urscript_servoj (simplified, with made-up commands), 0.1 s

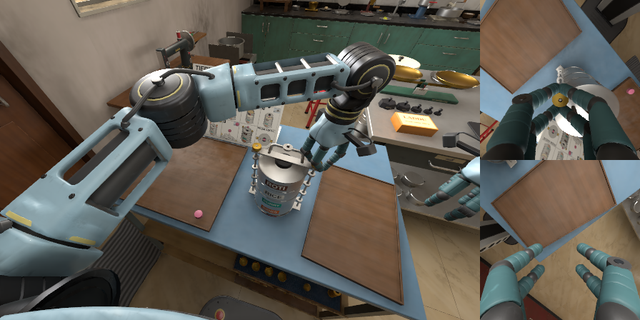R joints 107 74 -95 107 -82 99 -104, 439 -351 232, 0 0 -100, 74 -67 0, 48, tips 19 -32 131, 19 32 131, -19 33 131, -19 -32 131. L joints 100 -4 -87 64 -82 96 -163, 475 -84 236, 0 0 -100, -62 78 0, 0, tips 19 5 130, 19 -7 132, -19 -7 131, -19 6 131. Torso joints 664. Base. Head 16 48. Camera 130 19 582, 64 18 -75, 27 -96 0
right: servoj([1.8700, 1.2851, -1.6624, 1.8594, -1.4346, 1.7321, -1.8205])
right: rq_move(144)
right: set_thumb([0.019, -0.032, 0.131])
right: set_index([0.019, 0.032, 0.131])
right: set_middle([-0.019, 0.033, 0.131])
right: set_ring([-0.019, -0.032, 0.131])
left: servoj([1.7465, -0.0697, -1.5247, 1.1185, -1.4289, 1.6761, -2.8417])
left: rq_move(255)
left: set_thumb([0.019, 0.005, 0.130])
left: set_index([0.019, -0.007, 0.132])
left: set_middle([-0.019, -0.007, 0.131])
left: set_ring([-0.019, 0.006, 0.131])
set_torso([0.664])
set_base([0.000, 0.000, 0.0000])
set_head([0.2759, 0.8390])

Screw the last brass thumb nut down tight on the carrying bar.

right: servoj([1.8705, 1.2860, -1.6621, 1.8611, -1.4344, 1.7325, -1.8198])
right: set_thumb([0.019, -0.033, 0.131])
right: set_ring([-0.019, -0.033, 0.131])
left: servoj([1.7637, -0.0698, -1.5300, 1.1147, -1.4102, 1.6792, -2.4343])
left: rq_move(227)
left: set_thumb([0.019, 0.014, 0.131])
left: set_index([0.019, -0.015, 0.131])
left: set_middle([-0.019, -0.014, 0.131])
left: set_ring([-0.019, 0.014, 0.131])
set_base([0.000, 0.000, 0.0005])
